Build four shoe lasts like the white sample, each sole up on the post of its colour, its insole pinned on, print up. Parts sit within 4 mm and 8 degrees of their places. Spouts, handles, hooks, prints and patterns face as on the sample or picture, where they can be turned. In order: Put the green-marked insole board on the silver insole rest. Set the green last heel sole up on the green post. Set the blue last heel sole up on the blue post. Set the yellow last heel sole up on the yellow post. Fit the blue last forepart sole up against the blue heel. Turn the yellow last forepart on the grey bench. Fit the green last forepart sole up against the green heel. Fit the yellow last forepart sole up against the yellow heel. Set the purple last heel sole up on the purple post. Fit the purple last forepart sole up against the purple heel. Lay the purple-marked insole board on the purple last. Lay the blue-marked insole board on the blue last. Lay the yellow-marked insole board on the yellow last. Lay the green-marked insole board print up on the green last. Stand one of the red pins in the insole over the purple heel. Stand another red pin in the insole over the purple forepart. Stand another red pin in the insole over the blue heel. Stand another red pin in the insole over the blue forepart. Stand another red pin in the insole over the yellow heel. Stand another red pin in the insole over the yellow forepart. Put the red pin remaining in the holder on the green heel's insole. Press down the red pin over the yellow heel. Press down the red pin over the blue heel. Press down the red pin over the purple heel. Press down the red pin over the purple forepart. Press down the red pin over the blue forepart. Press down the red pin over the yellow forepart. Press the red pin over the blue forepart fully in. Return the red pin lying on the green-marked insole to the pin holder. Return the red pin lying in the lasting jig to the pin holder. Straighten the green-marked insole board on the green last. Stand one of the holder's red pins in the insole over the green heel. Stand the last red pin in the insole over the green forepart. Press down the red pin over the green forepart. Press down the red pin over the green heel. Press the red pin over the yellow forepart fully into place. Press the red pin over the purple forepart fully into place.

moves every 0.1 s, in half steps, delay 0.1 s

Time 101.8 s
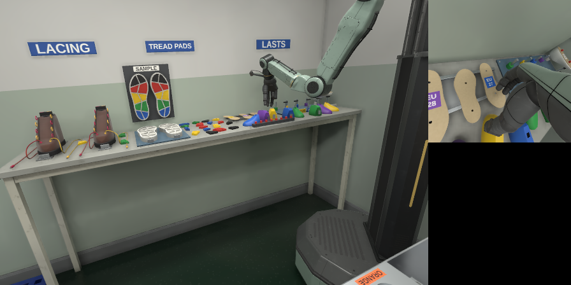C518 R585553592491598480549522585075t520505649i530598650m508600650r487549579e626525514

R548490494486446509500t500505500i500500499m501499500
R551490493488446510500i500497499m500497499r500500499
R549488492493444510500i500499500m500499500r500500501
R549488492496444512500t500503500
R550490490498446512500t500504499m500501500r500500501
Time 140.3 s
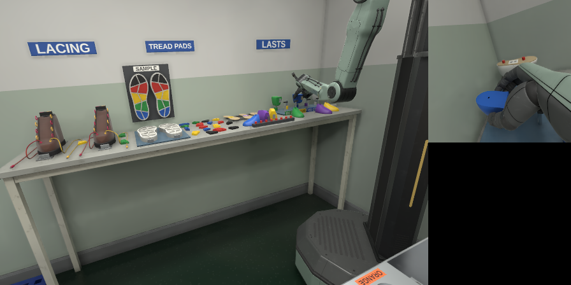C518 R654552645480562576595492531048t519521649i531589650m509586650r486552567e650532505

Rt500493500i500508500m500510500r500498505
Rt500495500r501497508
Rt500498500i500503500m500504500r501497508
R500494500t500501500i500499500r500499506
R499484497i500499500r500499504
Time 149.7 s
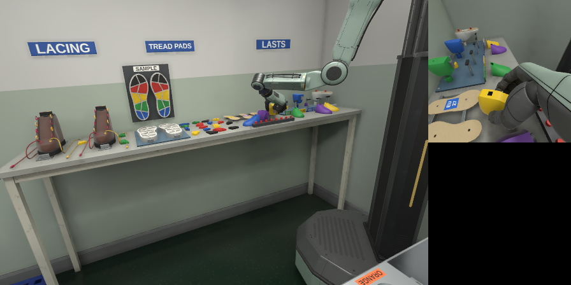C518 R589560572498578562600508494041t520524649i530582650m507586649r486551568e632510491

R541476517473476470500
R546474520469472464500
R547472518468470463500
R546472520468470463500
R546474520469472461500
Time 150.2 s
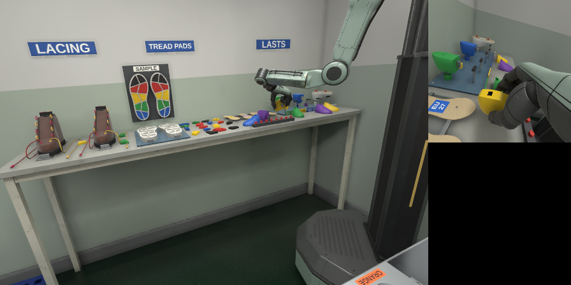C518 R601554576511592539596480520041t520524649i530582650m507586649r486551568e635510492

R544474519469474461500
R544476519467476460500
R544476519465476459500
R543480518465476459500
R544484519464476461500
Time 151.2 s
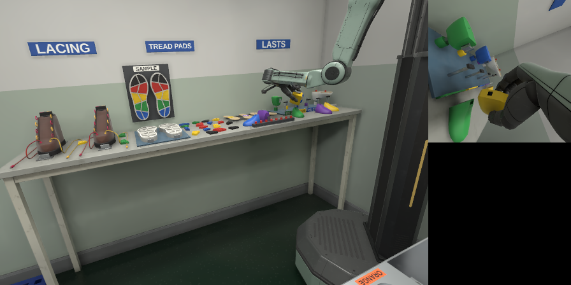C518 R629544584568573498544461581041t520524649i530582650m507586649r486551568e637510495

R546524515466474462500
R545538512467472465500
R544548512467474467500
R538544509473478470500
R529540506480482478500t502539488
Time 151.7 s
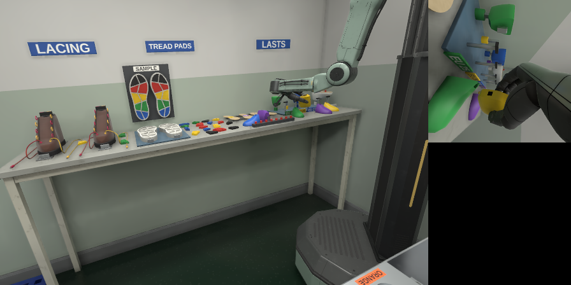C518 R641550588588547498514479597041t520524649i530582650m507586649r486551568e642511493

R517536502489490487500
R509528500496496495500
R502514501498498499500
hold
hold
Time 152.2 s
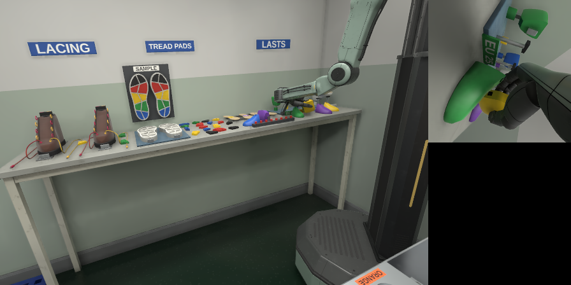C518 R647559589595533502501492600041t520524649i530582650m507586649r486551568e643512492

hold
R500504500
R500510500499500502500
R500512500
R500512500t501530492i499486496m500485495
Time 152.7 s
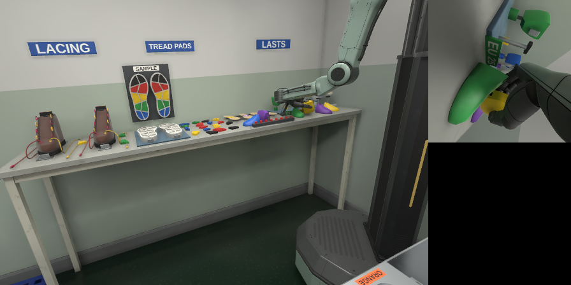C518 R647561589594533502501492600041t520524649i530582650m507586649r486551568e643511493

R500508500t500510498i500495499m500495499
R500504500t500499500i500501500m499500500
Rm500501500
Ri499501500
Rt500501500i500501500m500501500
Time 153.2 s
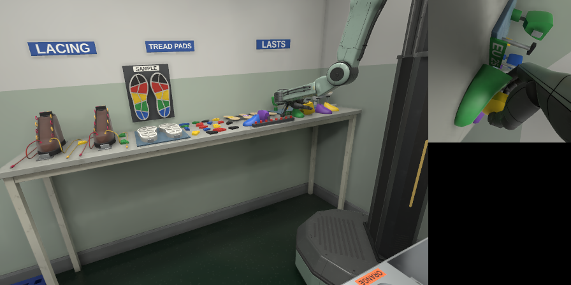C518 R647562590594533502501492600045t520521649i531584650m507587650r486551568e642511493

Rt500498500i500503500m500503500
Rt500495500i500509500m500507500r500499503
Rt500493500i500511500m500509500r500498507
Rt500496500i500508500r500497508
Rm500502500r500498508
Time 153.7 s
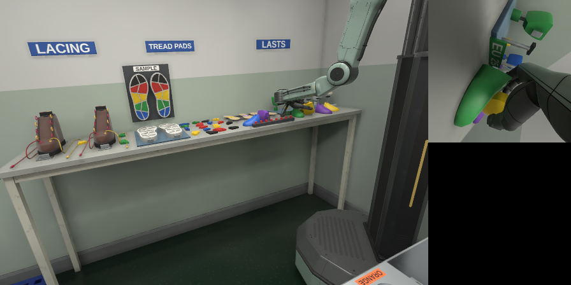C518 R647562590594534502501492600057t520517649i530592650m508594650r487550571e642511493

R500500500501500503500
R500498500501500507500t500501500r500500503
R500496500500498513500m501499500
R503492499500498525500
R505488498500496538500r500500501
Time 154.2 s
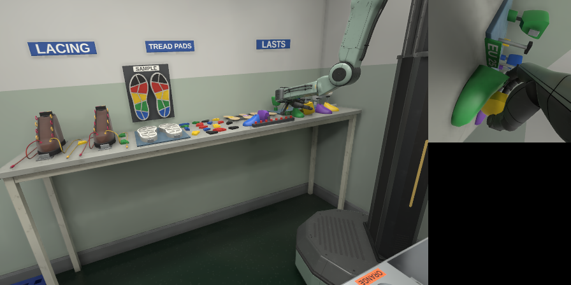C518 R647562590591541503501492600060t520516649i530596650m508596650r487548579e644512492

R508488497500496547500
R510488498502496553500
R510490498501494555500
R512490499501494555500
R513492498501496555500
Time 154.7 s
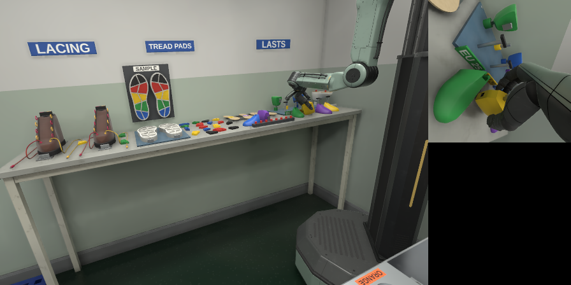C518 R648561589562579506500492600060t520517649i530596650m509596650r487548580e653513479

R513494498502496553500
R512496499501494550500
R512496499502496548500
R510498498500496547500
R509498500501496546500
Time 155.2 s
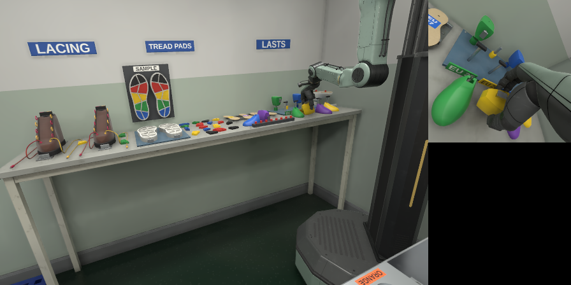C518 R649560589517598509500491600060t520517649i530596650m509596650r487548580e655513470

R509498500502496544500
R510500498500496543500
R510502498499496545500
R511504501501496546500
R511504501502496544500
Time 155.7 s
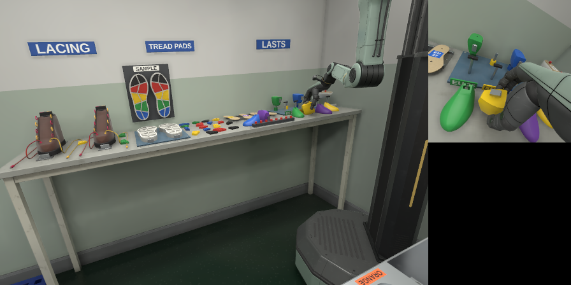C518 R650560589475596509499491600060t520517649i530596650m509596650r487548580e653513469

R509504500499498536500
R507504499499498524500
R503502499500500513500
R500500500499500506500
hold
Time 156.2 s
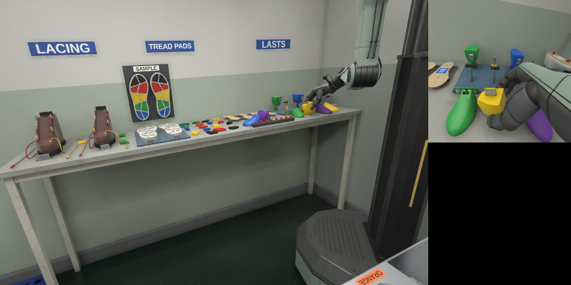C518 R651561589452587509500490599060t520517649i530596650m509596650r487548580e653513474

R500500500500500500500
hold
Rt500503500i500497500m500496500
R501500498501502498500t500505500i500495500m500495500
R501500498501504498500t500505500i500495500m500495500
R498498499t500504500i500495500m500495500
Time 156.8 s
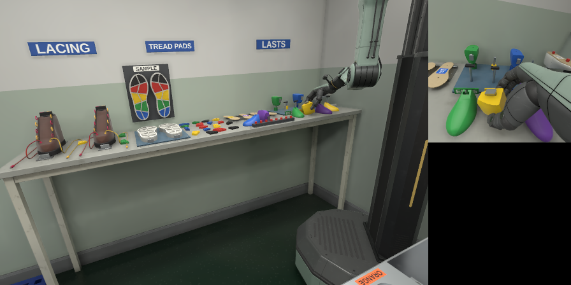C518 R651561589452587509500490599055t520519649i530593650m509593650r487548580e652513474

Rt500504500i500495500m500495500
Rt500504500i500495500m500495500
Rt500500499i500495500m499500500
Ri500495500
Rt500509498i500497499m500495498r500500499
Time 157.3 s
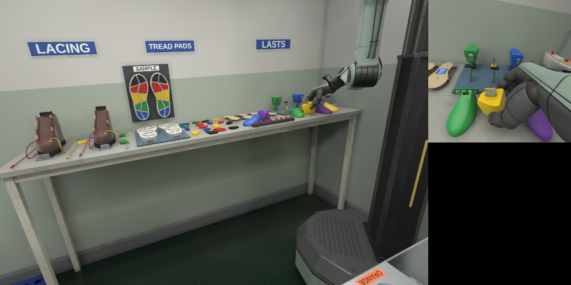C518 R651560589452587510501490599046t520521649i531585650m508588650r487548580e652513473

Rt502524496i499491498m500488497r500500497
Rt503537491i498485496m500483495r500500496
Rt504539489i498482495m499481494r500500496
Rt503539488i498481495m499480493r500500496
R500492500r500500497
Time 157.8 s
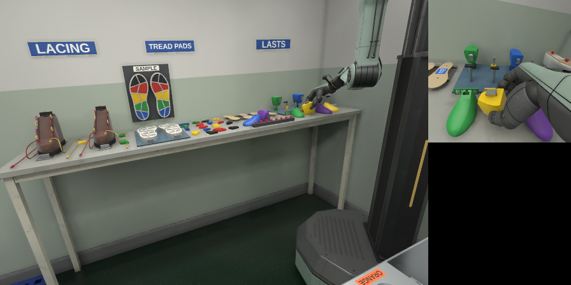C518 R651561589452587510501490599042t520525649i530585650m508587650r487548575e652513473

R500480500r500501497
R499468502501496498500t504538488r500501497
R496462507505490496500
R493458519513482493500r500501497
R487458529520472488500
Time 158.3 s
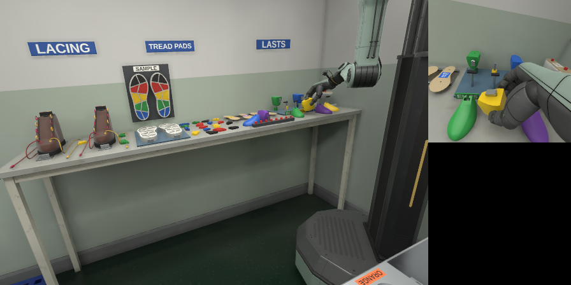C518 R651553590454588510496487599042t520525649i530584650m508587650r487549571e653513474

R483456536526464484500
R481452540530458482500r500501498
R482448543530456482500
R482448543530456482500
R480452542530458482500
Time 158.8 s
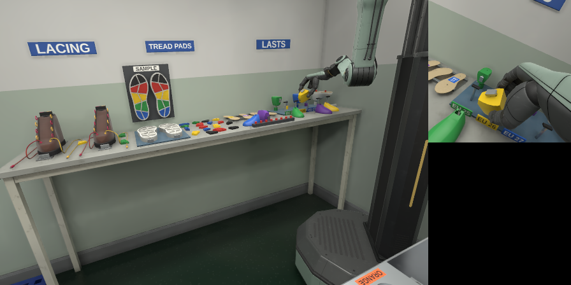C518 R646540601464591518457466584042t520525649i530584650m508587650r486551567e657513486

R480458542533456481500
R480468542533456481500
R482478543530456482500
R483490541530456482500
R483502541532456483500
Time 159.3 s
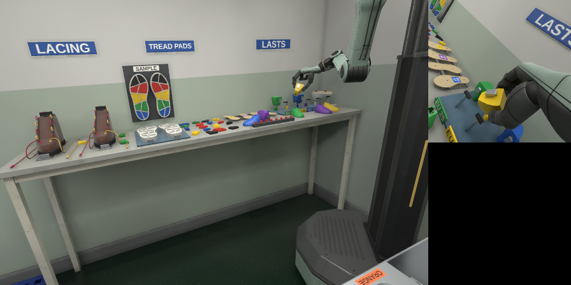C518 R641532614471590532422458546042t520525649i530584650m508587650r486551567e661510503

R483508541530458482500
R483510541531458480500
R483510541531456480500
R482512543531456480500
R482512543533458481500
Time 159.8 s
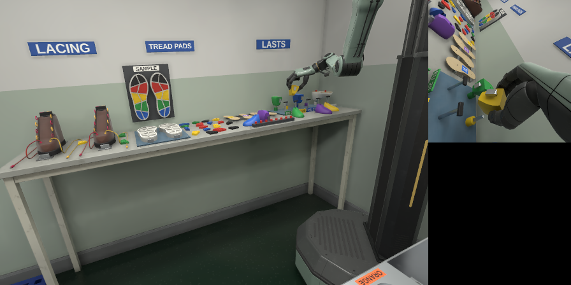C518 R636534626470584545405468497042t520525649i530584650m508587650r486551567e664503520

R484512539531458480500
R486512536527462483500
R490514528521470486500
R494518520515480490500
R498522508507490495500
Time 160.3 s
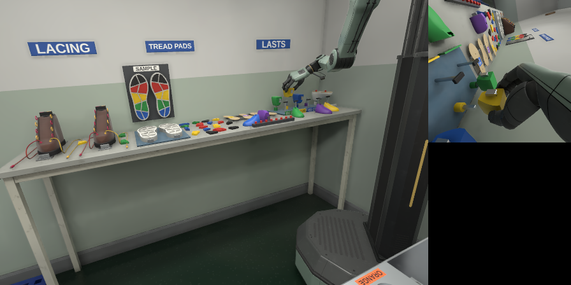C518 R632538636465577554410488459042t520525649i530584650m508587650r486551567e664494536

R500518500
hold
R500500500
hold
hold
R501504498503500499500
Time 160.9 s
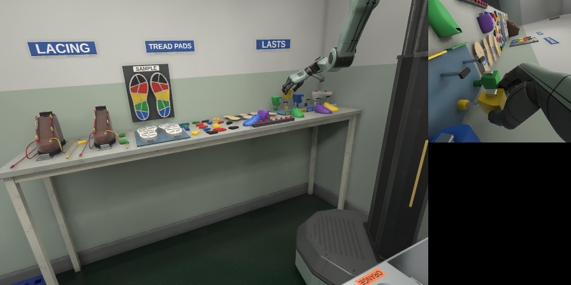C518 R632541637465576555410490456042t520525649i530584650m508587650r486551567e664493538

R501510498504500497500
R499514497
R499514497
R500516500t502538488r500501500
R500518500
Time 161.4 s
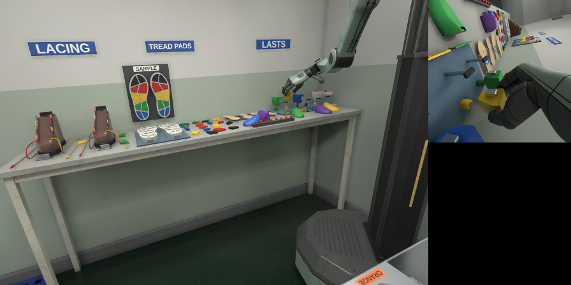C518 R632544637466576556410492456042t520525649i530585650m508587650r486551567e664493537

R501520498
R501522498
R500520500
R500516500
R500508500
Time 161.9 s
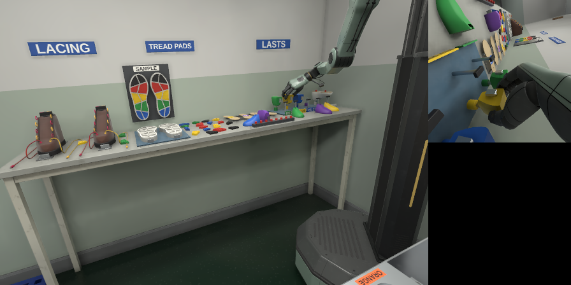C518 R632550637466576556410492456042t520525649i530584650m508587650r486552567e664493538

hold
hold
Rt501529492i499486496m500485495
R500498500t500510498i500495499m500495499
Rt500499500i500501500m499500500
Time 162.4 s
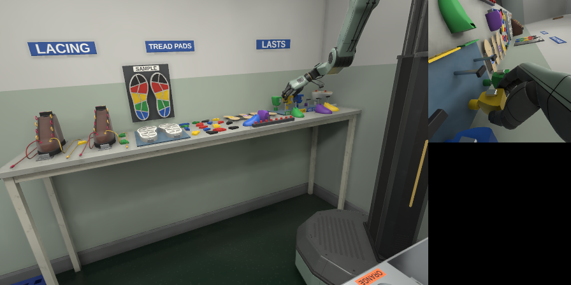C518 R632551637466576556410492456042t520524649i531584650m508587650r486552567e664493538

Rm500501500
Ri500501500m500501500
Rt500501500i500501500m500501500
Rt500498500i500503500m500503500
Rt500494500i500507500m500507500r500499503
Rt500493500i500508500m500507500r500499506
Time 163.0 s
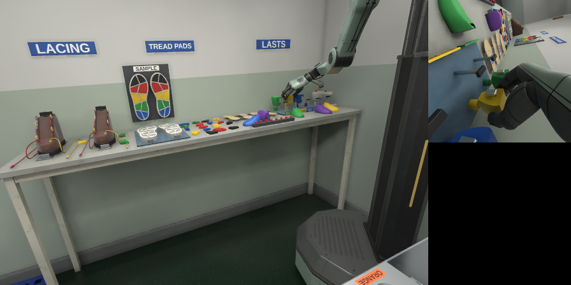C518 R632551637466576556410492456049t520521649i531588650m508590650r486552567e664493538

Rt500496500i500505500m500504500r500499506
R501498498t499500500m500500499r500499507
R502488496m500499500r500499506
R506476492t500501500r500498505
R511462488
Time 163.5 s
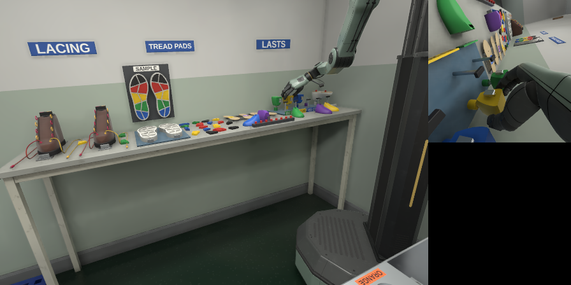C518 R633549636466576556410492456059t519517649i531594650m508595650r487550578e664493538

R510454485500502500500i500501500m500501500
R493460474500508500500
R470474462500516500500
R453486451500524500500
R446494444499530497500
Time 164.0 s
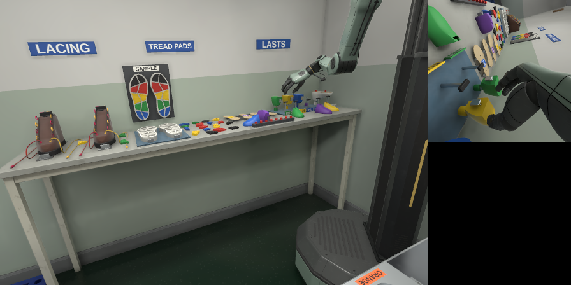C518 R631540629472576559407493465060t520517649i531595650m508596650r487548579e662500528

R441500440499532497500
R434504432500534500500
R430510427500538500500
R430510427500538500500
R433510429500536500500
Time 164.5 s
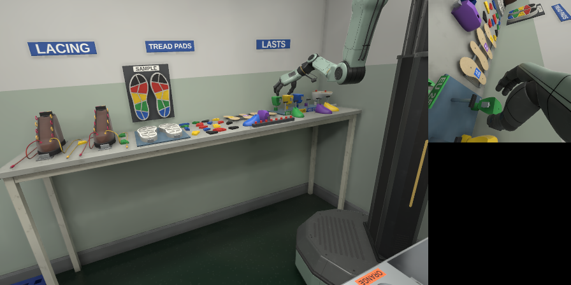C518 R614541612495577563400495498060t520517649i531595650m508596650r487548579e653511499

R438510434500534500500
R441508440500532500500
R446508444500528500500
R448508448500528500500
R448508448498528499500
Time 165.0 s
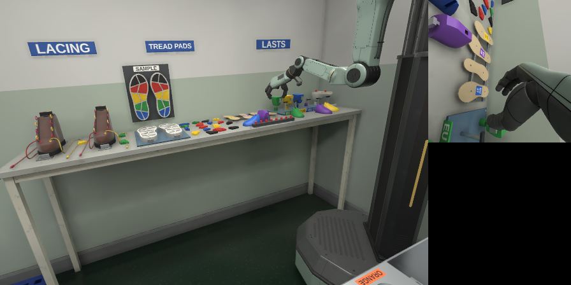C518 R598543594515577562404496529060t520517649i531595650m508596650r487548579e654513478

R450508449498526499500
R451508452500526500500
R449508451500528500500
R448508448498530499500
R446508447498530499500
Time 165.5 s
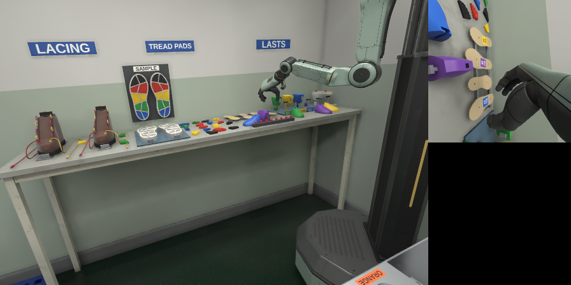C518 R586545582530577556414497551060t520517649i531595650m508596650r487548579e656513476

R442510443498532499500
R438510438498534499500
R432512435498538499500
R428518431497540496500
R427524428497542496500
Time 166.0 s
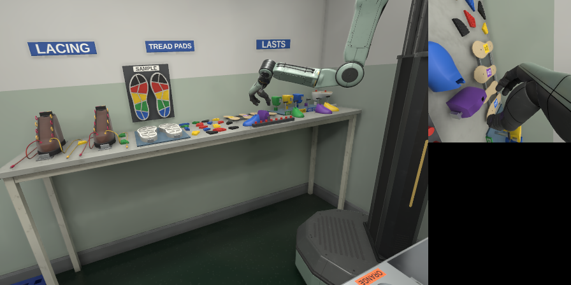C518 R569548563549577541437498578060t520517649i531595650m508596650r487548579e643512483

R434526436496536498500
R449524451498528499500
R467516467497520501500
R482510482497512501500
R493504492
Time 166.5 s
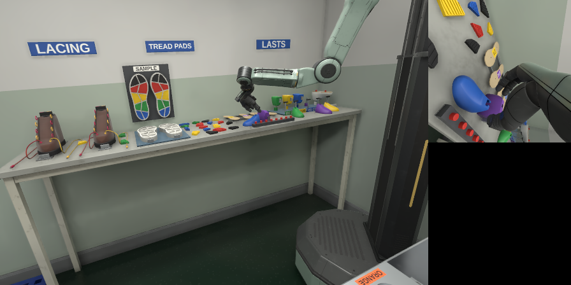C518 R555554548559576526461500592060t520517649i531595650m508596650r487548579e620507486

hold
hold
hold
R499514502
R501530503
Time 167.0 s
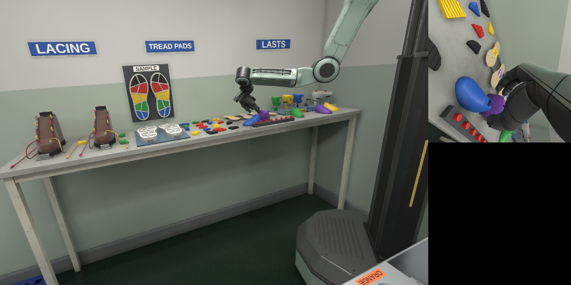C518 R554554547560577524462500592060t520517649i531595650m508596650r487548579e619506486

R502542501
R501546498t500502500i500498500m500498500
R500536500t500505500i500495500m500495500
R500522500t500505500i500495500m500495500
R500510500t500505500i500495500m500495500
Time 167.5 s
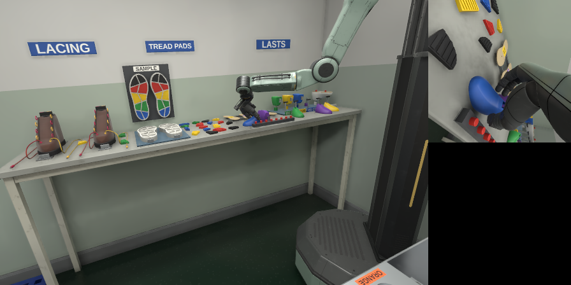C518 R555565548560576525462500592053t520520649i531592650m508593650r487548579e618506486

Rt500504500i500495500m500495500
Rt500504500i500501500m500495500
Rt500499500i500501500m500495500
Rm500495500
Rm500495500
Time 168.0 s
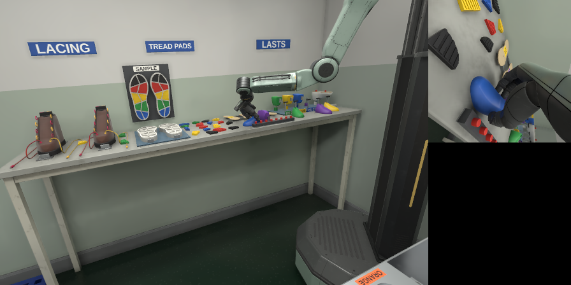C518 R555565548560577524462500592046t520523649i531591650m508585650r487548579e618506486

Rm500495500
Rm500495500
Rt500504499i500498499m500499499
Rt500509499i500496500m500499499r500500499
Rt501512498i499495499m500497498r500500496
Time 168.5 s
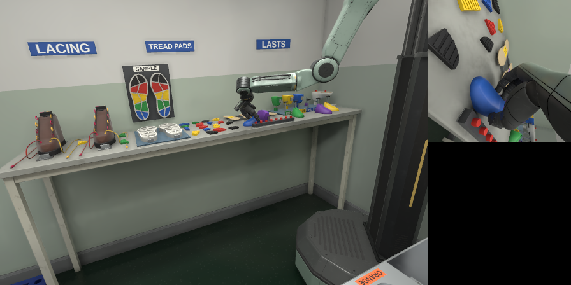C518 R555565548560577524462500592044t520522649i531589650m508581650r487548579e618506486

Rm500495498
Rt501510498i499495499m500494498r500500496
R497500505t501510499r500500497
R495500513r500500497
R493500519r500501497
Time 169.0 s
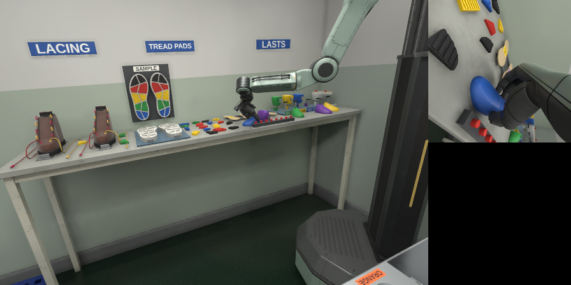C518 R554565548560576524462500592041t519524648i530588649m508580649r487548574e618506487

R492502520t501508499i500497500m500496499r500500498
R493502519t500503500i500499500m500499500r500500501
R494502515t501500500i500501500m500501500
Rt500499500
Ri500502500m500501500
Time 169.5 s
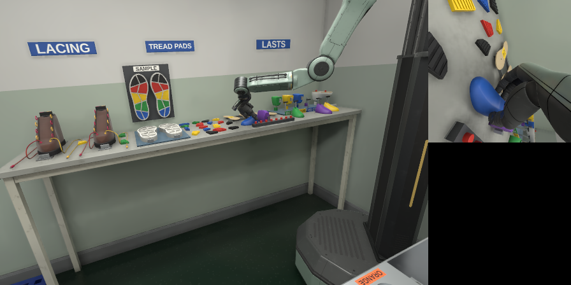C518 R552565553560576524462500592043t519523649i530588650m508581650r487549573e615505489

R500500500t501499500m500501500
Rt501497500i500503500m500503500
Rt501493500i500507500m500510500r500500502
Rt500491500i500510500m500515500r500500504
Rt500490500i500512500m500516500r500500505
Rt500492500i500510500m500512500r500500504
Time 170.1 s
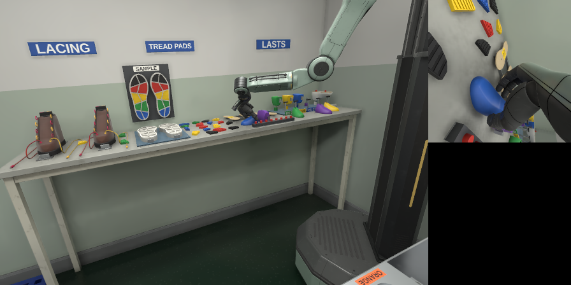C518 R552565553560577524462500592059t520516649i530596650m508592650r487549575e615505489

Ri500505500
Rt500498500
Rt500502500i501497500m500498500r500500501
R498504499504500497500t500504500i500498500m500499500
R497510496507500495500t501513499i500494500m500494499r500500498
